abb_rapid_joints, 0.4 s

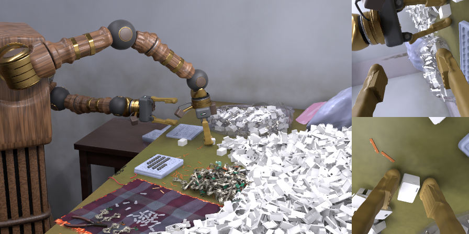R joints 109 -4 -11 58 11 -41 18, 632 -268 18, 16 -7 -99, 41 91 0, 28. L joints 39 7 118 85 -28 17 -27, 557 -146 90, 71 -71 0, 0 0 -100, 64. Torso joints 273. Camera -220 -1936 714, 38 87 -31, 91 -41 -1
T_ROB_R: MoveAbsJ [108.7,-4.0,-10.8,58.4,10.9,-41.2,18.2], vmax, fine, tool0;
T_ROB_R: g_MoveTo 27.8;
T_ROB_L: MoveAbsJ [38.6,7.0,118.2,85.2,-28.3,17.3,-26.5], vmax, fine, tool0;
T_ROB_L: g_MoveTo 63.7;
Set_torso [272.6];

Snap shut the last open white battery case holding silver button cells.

T_ROB_R: MoveAbsJ [110.1,-4.1,-10.6,59.6,10.9,-41.4,18.0], vmax, fine, tool0;
